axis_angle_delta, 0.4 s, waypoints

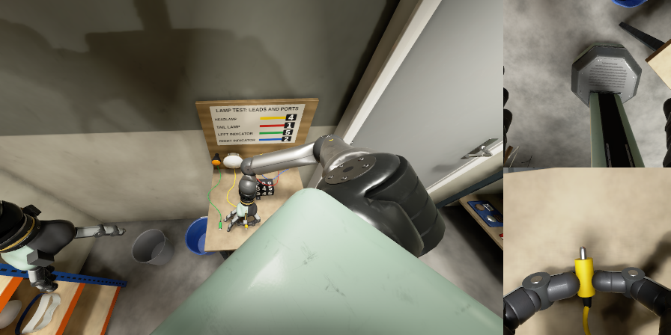R 326 -222 844, -23 29 -93, 68 73 6, 8, tips 0 -15 128, 23 78 145, 0 11 129, -23 98 133. L 452 179 1184, 0 0 -100, 0 -100 0, 126, tips 0 76 145, 23 -74 147, 0 -74 147, -23 -74 147. Base. Head -43 52. Camera 111 -52 1634, 45 -43 -79, -69 -73 0

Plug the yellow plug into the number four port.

right position: 1.3 -3.0 4.1; rotation: -0.23 -0.86 0.45 15.6; gripper: 0.0; thumb: 0.0 0.6 -0.3; index: 0.0 -0.3 0.1; middle: 0.0 -1.0 -0.6; ring: 0.0 -1.1 0.7
left position: -0.1 0.0 0.0
base: 0.0 0.0 0.0
